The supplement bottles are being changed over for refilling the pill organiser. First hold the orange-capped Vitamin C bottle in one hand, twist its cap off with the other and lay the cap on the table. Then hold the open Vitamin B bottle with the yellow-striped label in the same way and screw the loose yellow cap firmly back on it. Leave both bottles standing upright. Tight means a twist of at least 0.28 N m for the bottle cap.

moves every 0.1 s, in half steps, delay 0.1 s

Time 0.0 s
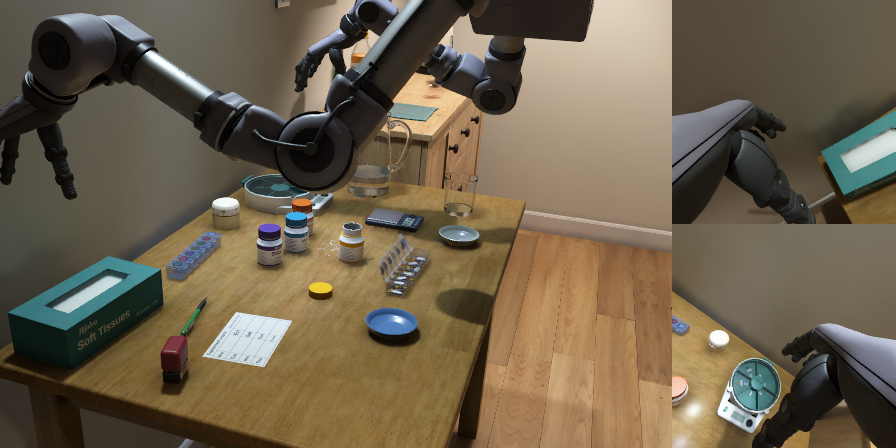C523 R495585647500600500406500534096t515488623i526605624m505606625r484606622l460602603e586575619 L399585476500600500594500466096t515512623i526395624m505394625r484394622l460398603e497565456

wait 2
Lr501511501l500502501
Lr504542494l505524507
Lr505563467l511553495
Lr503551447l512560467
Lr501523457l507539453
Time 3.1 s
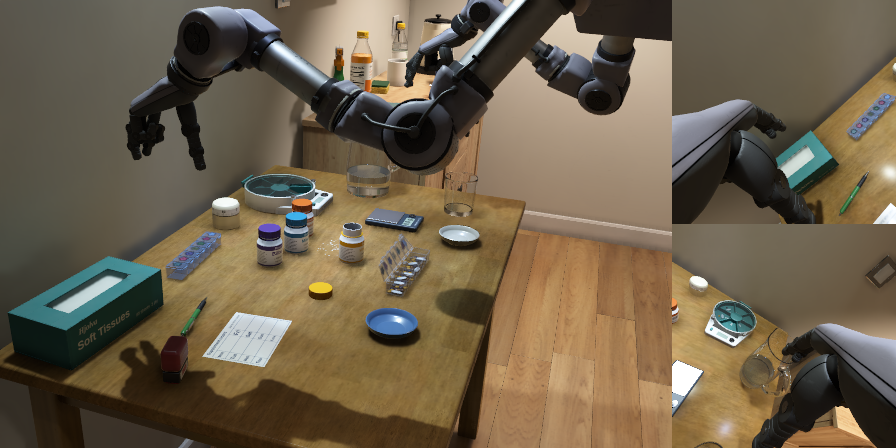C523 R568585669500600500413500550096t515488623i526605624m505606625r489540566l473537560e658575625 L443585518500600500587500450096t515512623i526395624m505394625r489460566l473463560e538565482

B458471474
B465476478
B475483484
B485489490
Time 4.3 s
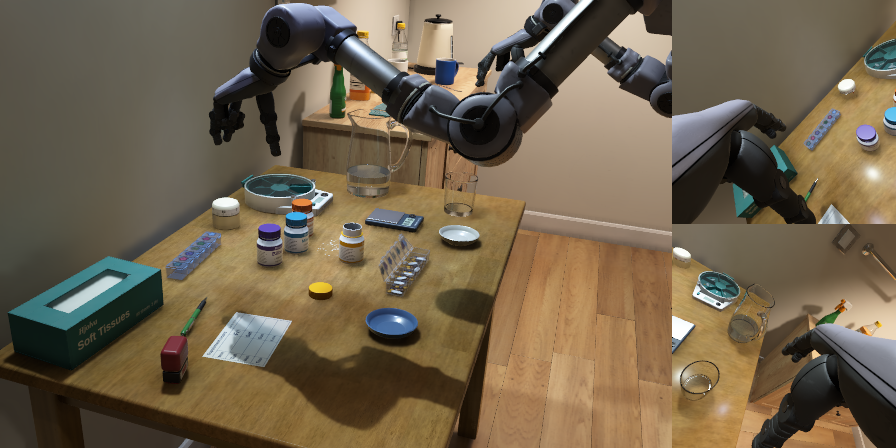C523 R600585673498600497418500558096t515488623i526605625m505606625r489540566l473537560e680576622 L466585536500600500580500440096t515512623i526395625m505394625r489460566l473463560e554564491

R382480455473502523500t500507501i499493501m500493500 L494476550500538500500t500493501i499507501m500508500
R386482454473502523500t500509501i499491501m500490500 L498476550500538500500t500491501i499509501m500510500
R390484452473504521500t500510501i499490500m500489500 L500480550500538500500t500490500i499510500m500511500
R386484452471504521500t500505500i499491500m500490500 L498478550500538500500t500489500i499510500m500511500
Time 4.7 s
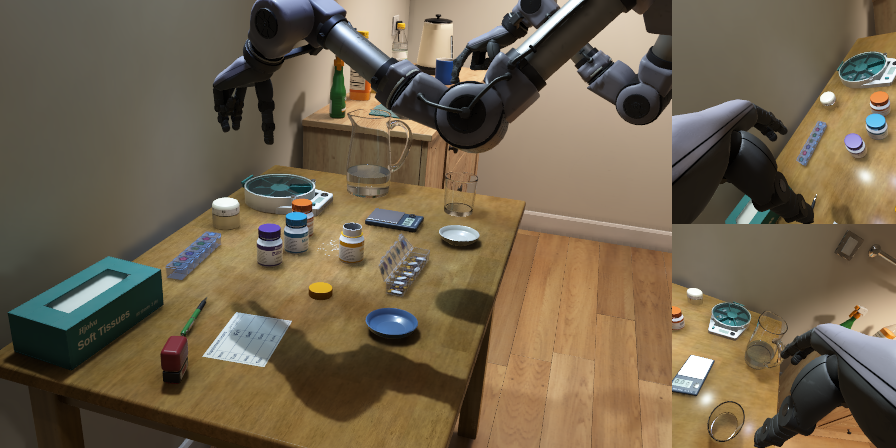C523 R579581664484597480419499559085t515496624i525596626m505597625r489540566l473537560e655578614 L465580545500600500564500423085t515504624i525404626m505403625r489460566l473463560e549560499

R386484454471504523500t500504500i500497500m500495500 L496478548500538500500t500489500i499510500m500511500
R388484454473504523500t500504500i500497500m500497500 L498480550500536500500t500494500i500504500m500505500
R390484454473502523500t500504500i500499500m500498500 L498480548500536498500t500494500i500504500m500505500
R386486452473502523500t500513500i500493500m500493499r500500498l500500498 L498478550500538498500t500496500i500504500m500504500
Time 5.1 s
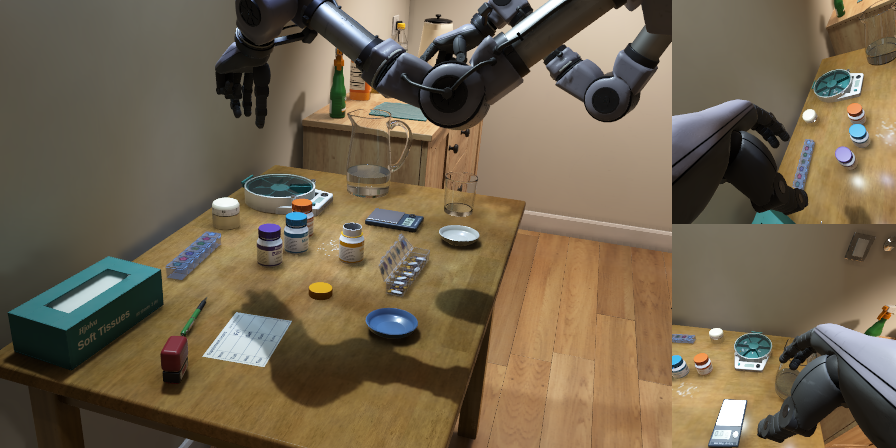C523 R552577653468586460421499561071t515503625i524589626m505590625r489540566l473537560e638575607 L465576556500600499538499408063t515492624i524414626m505414625r489460566l473463560e543553508

R386486454473504523500t500502500i500499500m500499500r500499500l500501500 L496478550502538500500t500491500m500505500r500500499l500500499
R388486452473504523500i500501500r500500501l500500501 L496478550502536500500t500499500i500500499m500501500l500499500
R390486454473504523500r500500501l500500501 L498480548500536500500t500497500i500502500m500502500l500499500
R390486454471504523500 L500478546500534500500t500502500i500501500m500499500l500500501
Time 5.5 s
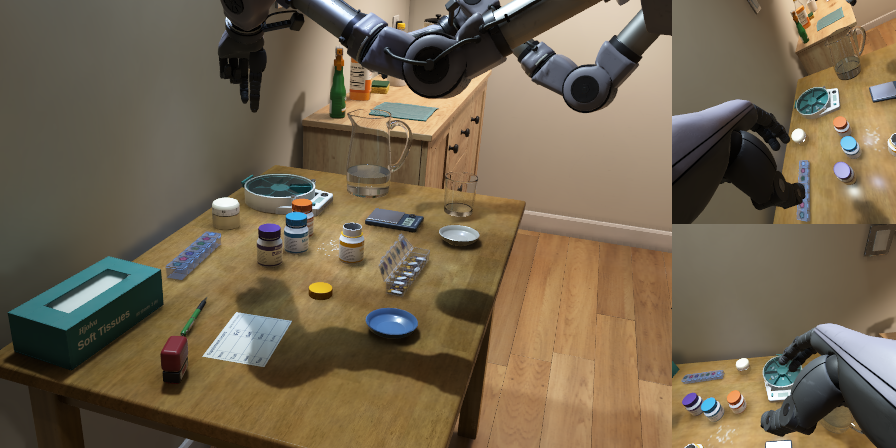C523 R530574643456572446422499562067t515506625i524588626m505588625r489540566l473538560e625569602 L464572565500600500515500401054t515487624i524417625m505418625r489460566l473462559e538543519

R392488456473504521500 L501486528500522500500i500501500
R392490454473504521500 Lm500499500l500501500
R394488454473504521500 Lt500501500
R402490460475504521500
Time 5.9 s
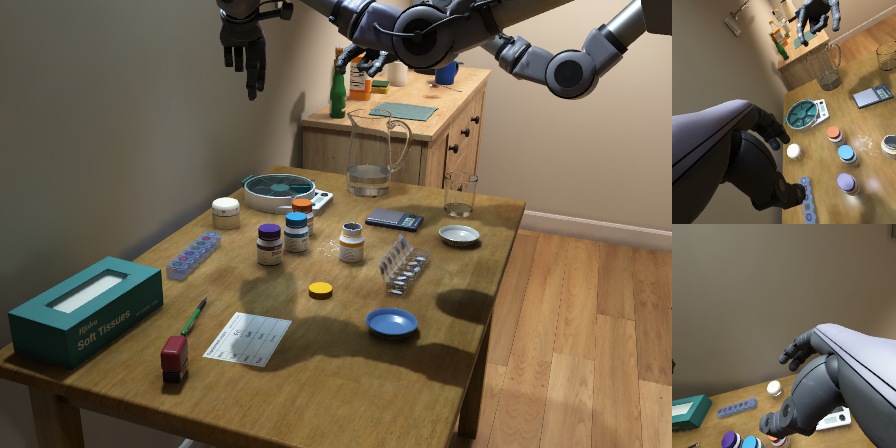C523 R505570632445550433423500564068t515505625i524589626m505588625r489540566l473538560e615561600 L464569570500600500502500400055t515488624i524418625m505418625r489460566l473463560e536538522

R439494476
R480500493496504504500
hold
hold
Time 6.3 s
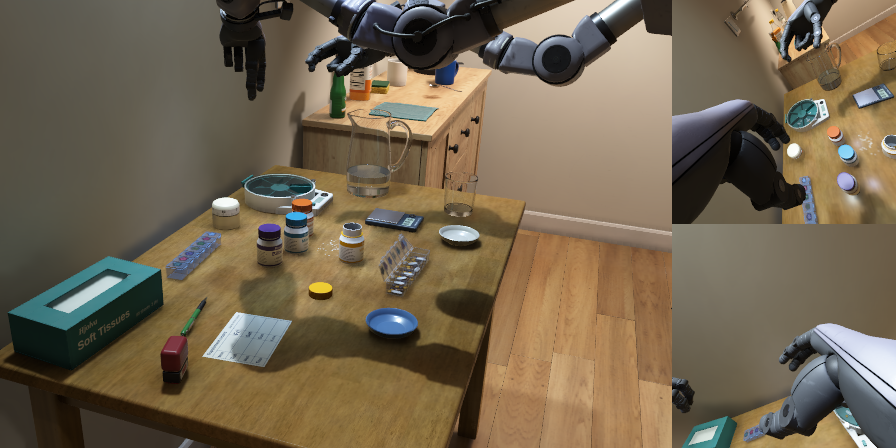C523 R496569628441542431424500565068t515505625i524589626m505588625r489540566l473538560e611558600 L464569570500600500502500400055t515488624i524418625m505418625r489460566l473463560e536538522

R500500502
hold
hold
R498500502
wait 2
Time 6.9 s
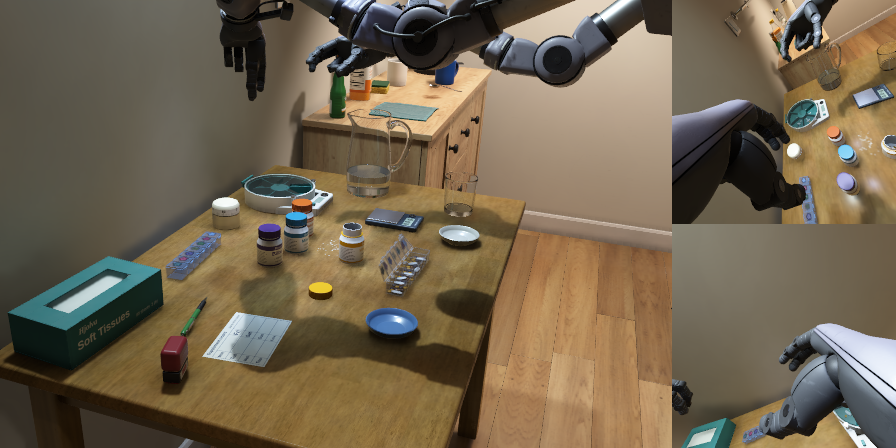C523 R496569629441542432425500566068t515505625i524589626m505588625r489540566l473538560e611558600 L464569570500600500502500400055t515488624i524418625m505418625r489460566l473463560e536538522

hold
hold
R500506500 L500506500
R500514500e500514502 L500514500e500514500
R502526500e500528502 L500526500e500526500
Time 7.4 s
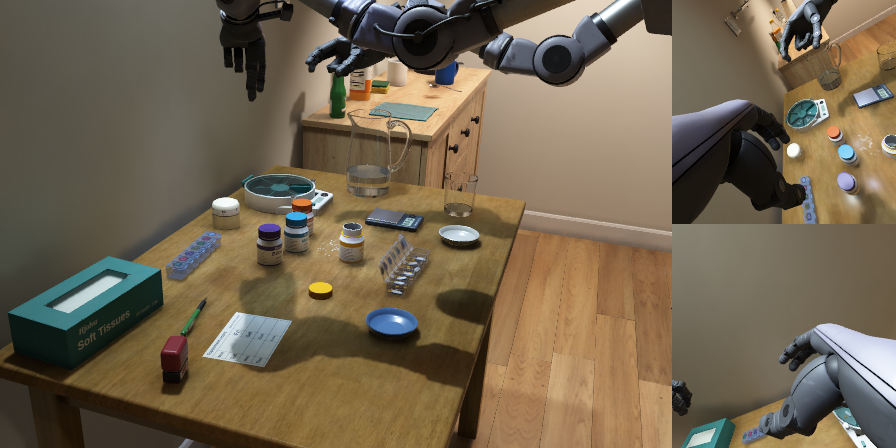C523 R496571629441543432425500566068t515505625i524589626m505588625r489540566l473538560e611559600 L464572570500600500502500400055t515488624i524418625m505418625r489460566l473463560e536539522

R502534500e500538502 L500534500e500536500
R500542500e500542502 L500542500e500540500
R500550500e502544502 L500550500e502546500
R500554500e502544502 L500554500e502546500
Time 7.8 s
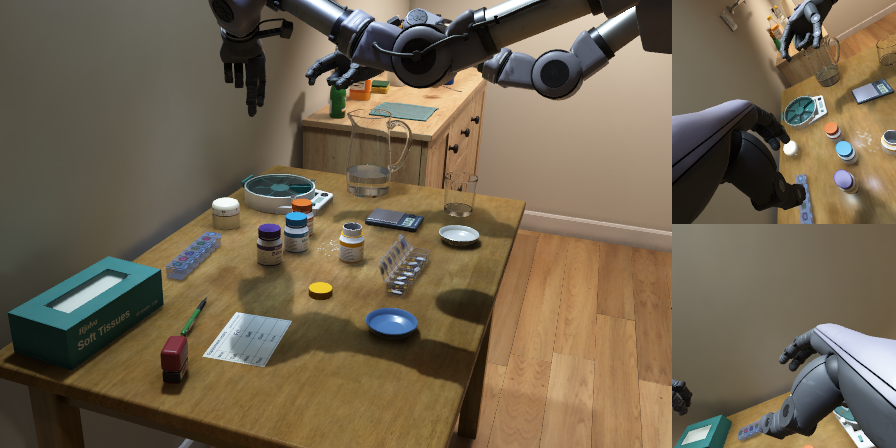C523 R496579629441543432425500566068t515505625i524589626m505588625r489540566l473538560e611567600 L464579570500600500502500400055t515488624i524418625m505418625r489460566l473463560e536547522

R500550500e500544502 L500548500e500544500
R500542500e500544502 L500542500e500544500
R500540500e500544500 L500540500e500544500
R500542500e500544500 L500544500e500544500
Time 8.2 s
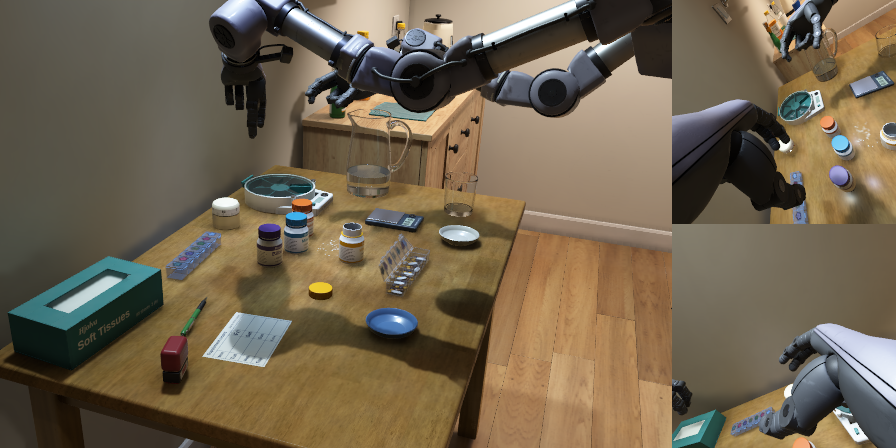C523 R496588629441543432425500566068t515505625i524589626m505588625r489540566l473538560e611576600 L464589570500600500502500400055t515488624i524418625m505418625r489460566l473463560e536556522

R500546500e500544502 L500546500e500544500
R500544500e500544502 L500544500e500544500
R500542500e500542502 L500542500e500542500
R498540500e500542500 L500540500e500542500
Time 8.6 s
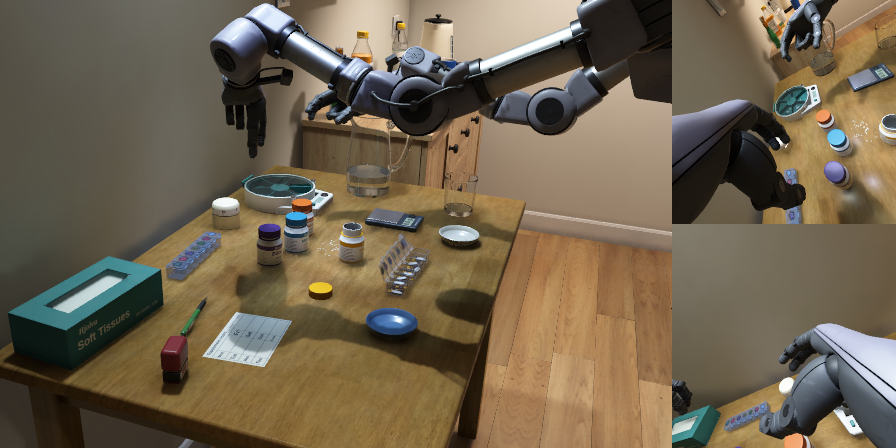C523 R496598629441543432425500566068t515505625i524589626m505588625r489540566l473538560e611585600 L464598570500600500502500400055t515488624i524418625m505418625r489460566l473463560e536565522

R500542500e500542500 L500544500e500544500
R500540500e500542500 L500542500e500542500
R500544500e500544500 L500544500e500542500
R500542500e500542502 L500542500e500542500
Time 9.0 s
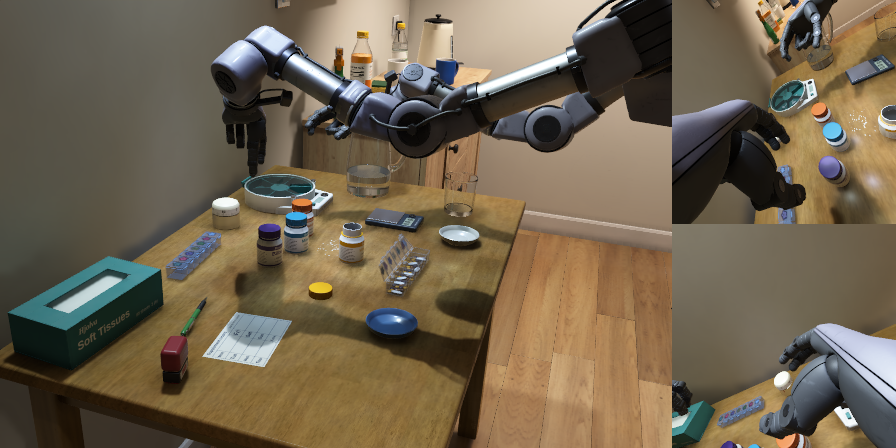C523 R496608629441543432425500566068t515505625i524589626m505588625r489540566l473538560e611594600 L464608570500600500502500400055t515488624i524418625m505418625r489460566l473463560e536574522

R500540500e500542500 L500540500e500542500
R500542500e500542502 L500542500e500542500
R500542500e500544500 L500542500e500542500
R500542500e500544500 L500542500e500544500
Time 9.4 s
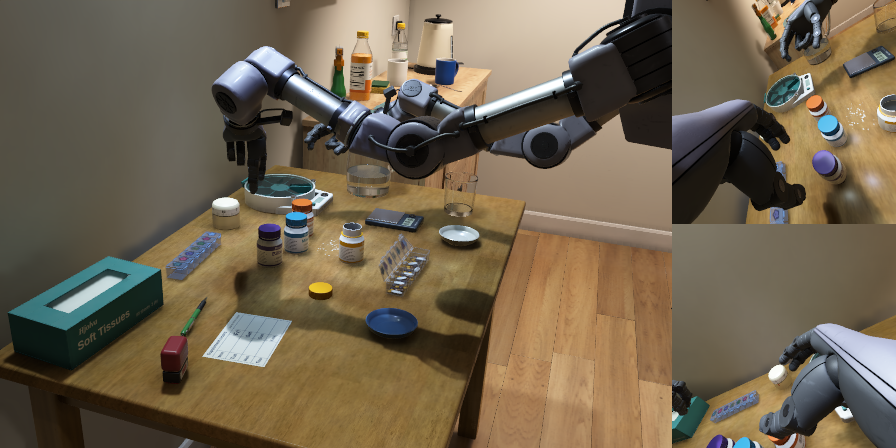C523 R496615629441543432425500566068t515505625i524589626m505588625r489540566l473538560e611603600 L464616570500600500502500400055t515488624i524418625m505418625r489460566l473463560e536583522

R500542500e500544500 L500540500e500542500
R500544500e500544500 L500544500e500544500
R500542498e500542500 L500542500e500542500
R500536500e500542500 L500536500e500542500
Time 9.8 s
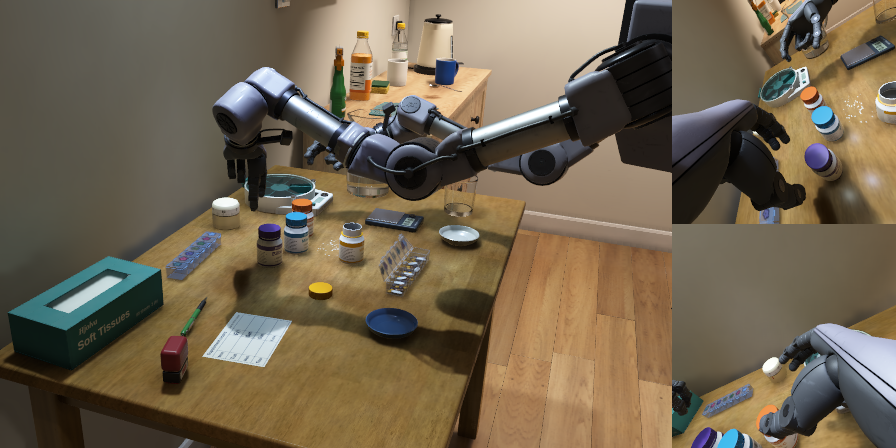C523 R496625629441543432425500566068t515505625i524589626m505588625r489540566l473538560e611612600 L464626570500600500502500400055t515488624i524418625m505418625r489460566l473463560e536592522

R500526500e498538500 L500524500e498536500
R500514500e498524500 L498514500e498522500
R500506500 L498506500
hold
